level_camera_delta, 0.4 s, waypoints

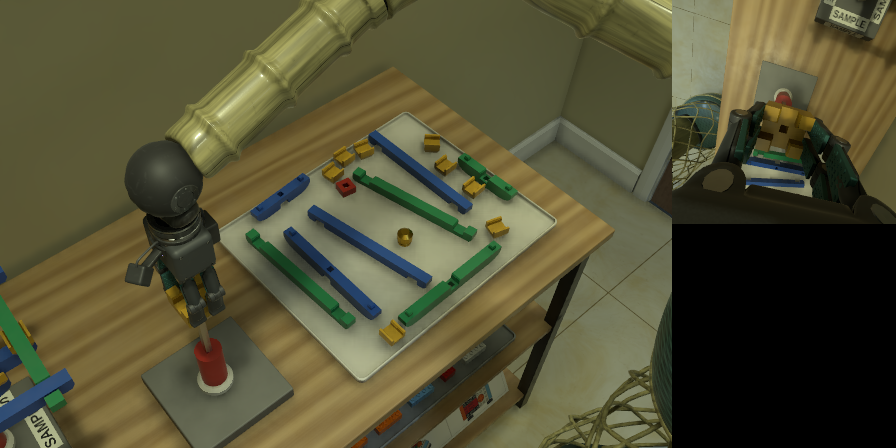R -199 865 582, -1 100 0, -63 0 78, 55. Base. Camera 1147, 0 78 63, 100 0 0

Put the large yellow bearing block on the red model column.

R500555500500500500491 B500500500
